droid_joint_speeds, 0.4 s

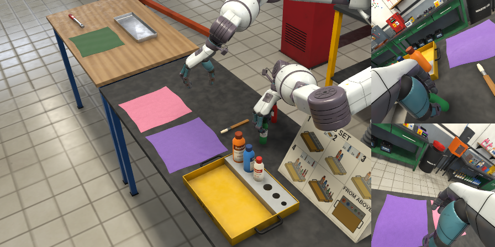R joints 103 26 -92 85 61 -76 67, 829 -28 300, -5 -2 -100, 99 -9 -4, 69, tips 21 13 153, 30 102 155, 5 103 154. L joints 93 29 -107 116 49 -101 135, 576 52 97, -1 0 -100, -73 -69 1, 23, tips 22 -32 153, 30 -75 154, 5 -77 155. Torso joints 555. Base. Camera 884 1460 1288, 1 -78 -63, -99 6 -9

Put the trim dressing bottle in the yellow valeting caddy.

[0.00, 0.00, 0.00, 0.00, 0.00, 0.00, 0.00, 0.42, 0.000, 0.000, 0.000, 0.000, 0.000, 0.000, 0.000, 0.000, 0.000, 0.07, 0.08, 0.05, 0.09, 0.06, -0.05, -0.03, 0.94, 0.001, -0.019, -0.005, 0.000, 0.012, -0.004, 0.001, 0.007, -0.003, 0.000, 0.000, 0.000, 0.000]
